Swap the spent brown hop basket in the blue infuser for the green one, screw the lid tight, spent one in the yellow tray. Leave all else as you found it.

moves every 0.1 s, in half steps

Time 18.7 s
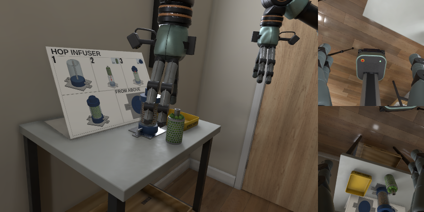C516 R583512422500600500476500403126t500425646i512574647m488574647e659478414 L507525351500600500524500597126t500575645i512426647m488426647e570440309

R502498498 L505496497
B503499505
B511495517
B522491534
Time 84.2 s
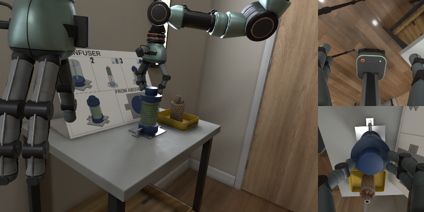C516 R498532430500600500412500548052t500465645i512534646m488534646e578471432 L473525310500600500487500599126t500575645i512426647m488426647e546439294

R502498498500382500500
R502496498500382500500
R502496498500384500500
R502498498500384500500
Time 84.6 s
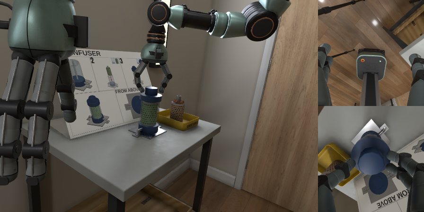C516 R498532430500600500403500476052t500465645i512534646m488534646e578471432 L473525310500600500487500599126t500575645i512426647m488426647e546439294

R502498498500382500500
R502496498500382500500
R502496498500384500500
R502498498500382500500
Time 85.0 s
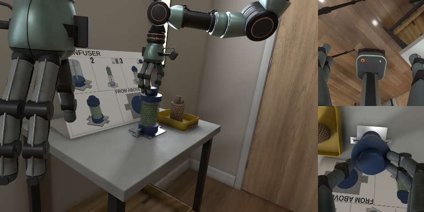C516 R498532430500600500462500407052t500465645i512534646m488534646e578471432 L473525310500600500487500599126t500575645i512426647m488426647e546439294

R502498498500380500500
R502498498500380500500
R504496499500382500500
R504496499500380500500
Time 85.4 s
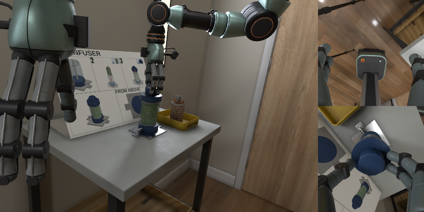C516 R498532430500600500545499411052t500465645i512534646m488534646e578471432 L473525310500600500487500599126t500575645i512426647m488426647e546439294

R502498498500382500500t500506500i500495500m500495500
R502498498500380500500t500512500i500489500m500488500
R503498496500390500500i500489500
R502496498500432502500t500504499i500498500m500498500
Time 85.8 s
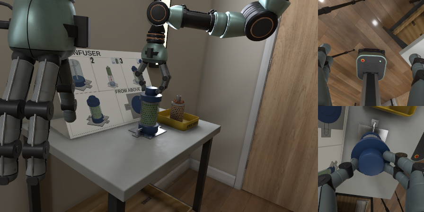C516 R498532431501600500596499473037t500472646i512526646m488526647e577471432 L473525310500600500487500599126t500575645i512426647m488426647e546439294

R503498496500470502500t500512496i500494498m500494498
R505498497500496500500t500522491i500487496m500485495
R505498497500514500500t500527489i500482494m500481493
R505496497500556500500m500481494
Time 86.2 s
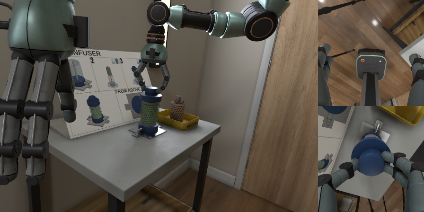C516 R497532431500600500598500482034t500474645i512525646m488526646e578471432 L473525310500600500487500599126t500575645i512426647m488426647e546439294

R505496497500596500500t500527489i500481494m500479493
R505496497500616500500
R503496496500620500500
R503496496500618500500
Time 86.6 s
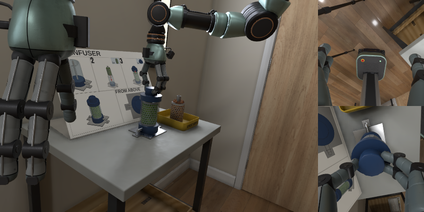C516 R498532431500600500560500420034t500474645i512524645m488526646e578471432 L473525310500600500487500599126t500575645i512426647m488426647e546439294

R503496496500618500500
R503496496500620500500
R500496498500618500500
R500496498502620500500
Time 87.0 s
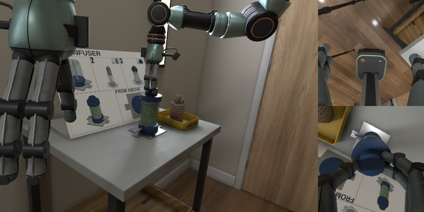C516 R498532430500600499489499401034t500474645i512524645m488526646e578471432 L473525310500600500487500599126t500575645i512426647m488426647e546439294

R500496498502616500500
R500496498500618500500
R500496500500618500500
R500496500500618500500
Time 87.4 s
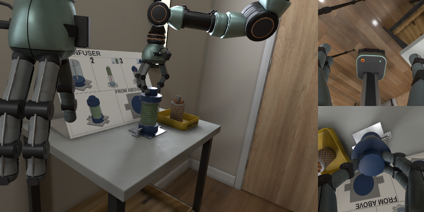C516 R498533430500600499413500450034t500474645i512524646m488526646e578471432 L473525310500600500487500599126t500575645i512426647m488426647e546439294

R500496500502620500500
R502496502502618500500
R502496502502616500500
R502496502500618500500
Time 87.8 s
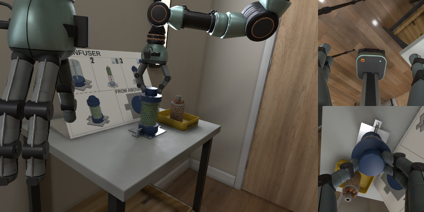C516 R498533430500600500406500533034t500474645i512524646m488526646e578471432 L473525310500600500487500599126t500575645i512426647m488426647e546439294

R502496502500618500500
R504496503502620500500
R504496503502620500500
R504496503500616500500
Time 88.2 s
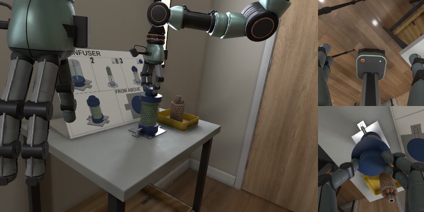C516 R497533430500600500452500588034t500474645i512524646m488526646e578471432 L473525310500600500487500599126t500575645i512426647m488426647e546439294

R504496503500620500500
R506496501500618500500
R506496501500620500500t500525490i500484495m500481494
R506496501500618498500t500523492i500485496m500482495
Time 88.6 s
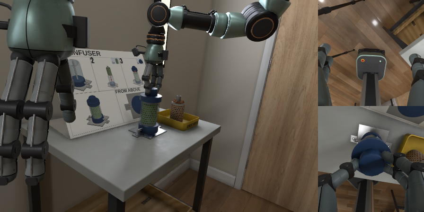C516 R497533430499600500545500589034t500474645i512524646m488526646e578471432 L473525310500600500487500599126t500575645i512426647m488426647e546439294

R506496501500618498500m500483495
R506496499500614500500t500522492i500486496
R506496499500580500500
R506496499500536500500t500521493m500484496
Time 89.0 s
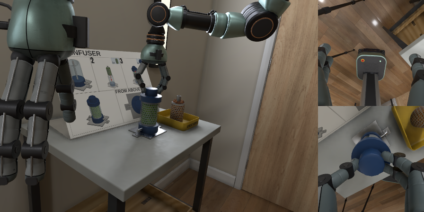C516 R497533431500600500594500535034t500473645i512524646m488526646e578471432 L473525310500600500487500599126t500575645i512426647m488426647e546439294

Ri500487496
hold
Rt500518494i500489497m500487496
R504496499500502500500t500508498i500495499m500494499
R504496499500504500500t500499500i500501500m500501500
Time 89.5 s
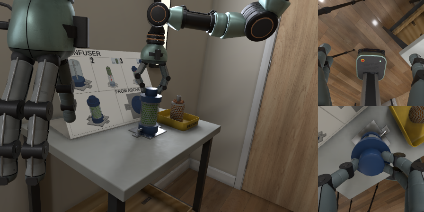C516 R497533431500600500595500531035t500473645i512524646m488526646e578471432 L473525310500600500487500599126t500575645i512426647m488426647e546439294

Rt500498500i500502500m500502500
R505498497502494500500t500497500i500503500m500503500
R504498499502460500500t500497500i500504500m500504500
R504498499500418500500t500495500i500507500m500506500
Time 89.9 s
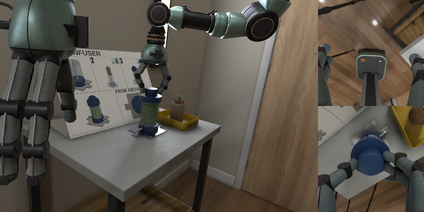C516 R498533430500600500592500540042t500469645i512528646m488529646e578471432 L473525310500600500487500599126t500575645i512426647m488426647e546439294

R502496498500392500500t500494500
R502496498500388500500t500497500
R502496498500386500500
R502498498500386500500
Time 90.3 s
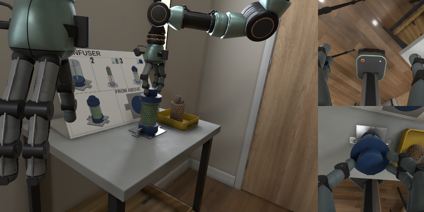C516 R498533430500600500536500593051t500465645i512533646m488533646e578471432 L473525310500600500487500599126t500575645i512426647m488426647e546439294

R502498498500386500500
R502498498500388500500
R502496498500386500500i500501501
R502496498500386500500
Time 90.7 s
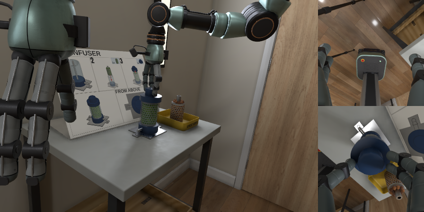C516 R498533430500600500457500590051t500465645i512533646m488533646e578471432 L473525310500600500487500599126t500575645i512426647m488426647e546439294

R502496498500386500500
R502498498500386500500t500502500i500497500m500498500
R502498498500386500500t500511500i500489500m500490500
R502498498500390500500t500512500i500488500m500488500
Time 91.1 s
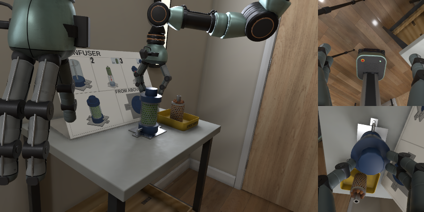C516 R498533430500600500405500530046t500468645i512531647m488531646e578471432 L473525310500600500487500599126t500575645i512426647m488426647e546439294

R502496498500422500500t500503500i500498500m500498500
R502496498500462500500t500509497i500494498m500495498
Rt500519493i500487495m500487496
R502498498500506500500t500527489i500480493m500480494
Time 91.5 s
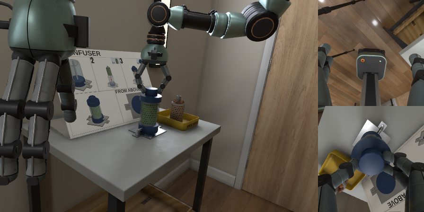C516 R498533430500600500400500494036t500473645i512526646m488526646e578471432 L473525310500600500487500599126t500575645i512426647m488426647e546439294

R502496498500544500500t500525490
R502496498500588500500t500527489i500479493m500480493
R502496500500614500500m500480494
R502496500500618500500
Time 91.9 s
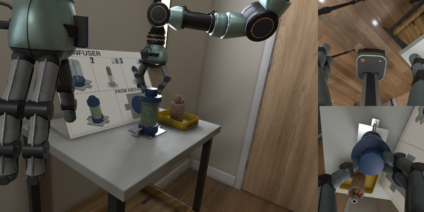C516 R498533430500600500411500545034t500474645i512525646m488525646e578471432 L473525310500600500487500599126t500575645i512426647m488426647e546439294

R502496500502620500500
R502496500502618500500
R502496500500582500500
R502496500500536502500
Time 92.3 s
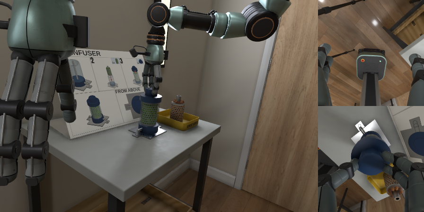C516 R498533430500600500466500594034t500473645i512525646m488525646e578471432 L473525310500600500487500599126t500575645i512426647m488426647e546439294

hold
hold
R502496500500520500500
R502496500500540500500
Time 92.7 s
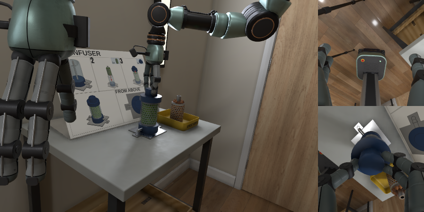C516 R498533430500600500475500597034t500473645i512525646m488525646e578471432 L473525310500600500487500599126t500575645i512426647m488426647e546439294

R502496500500546500500
R502496500500542500500
R502496500500540500500
R502496500502538500500
